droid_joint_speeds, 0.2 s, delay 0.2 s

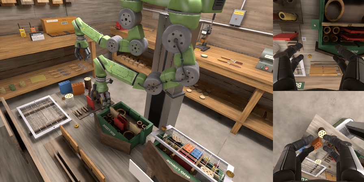R joints 56 -23 94 40 122 145 -75, 307 -531 1062, -1 0 -100, -78 63 0, 25, tips 18 -21 146, 18 21 147, -18 21 147, -18 -20 147. L joints -50 -28 72 61 39 -129 20, 347 -74 961, 11 4 -99, -26 96 1, 90, tips 18 53 147, 18 -53 147, -18 -53 147, -18 53 147. Torso joints 826. Base. Camera 576 656 1581, -46 -68 -57, -85 52 7

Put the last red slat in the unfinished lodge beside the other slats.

[0.00, 0.00, 0.00, 0.00, 0.00, 0.00, 0.00, 0.80, 0.000, 0.000, 0.000, 0.000, 0.000, 0.000, 0.000, 0.000, 0.000, 0.000, 0.000, 0.000, -0.25, 1.15, -0.64, -0.76, -0.40, 0.40, 0.03, 0.29, 0.000, 0.000, 0.000, 0.000, 0.000, 0.000, 0.000, 0.000, 0.000, 0.000, 0.000, 0.000, 0.000, 0.000, 0.000, 0.00]
